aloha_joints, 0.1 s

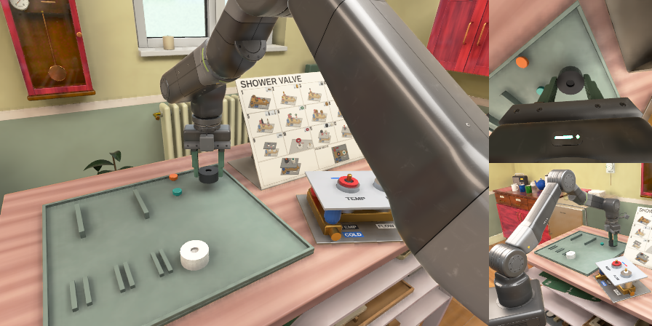R joints -37 62 51 0 66 32, 634 352 54, 0 0 -100, 9 -100 0, 51. Torso joints 491. Base. Camera -36 252 418, 89 1 -45, 3 -100 3
[-0.647, 1.085, 0.898, 0.000, 1.153, 0.553, 0.46, 0.491, 0.000, 0.000, 0.000]

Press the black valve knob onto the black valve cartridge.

[-0.608, 0.991, 1.024, 0.000, 1.125, 0.515, 0.37, 0.491, 0.000, 0.000, 0.000]
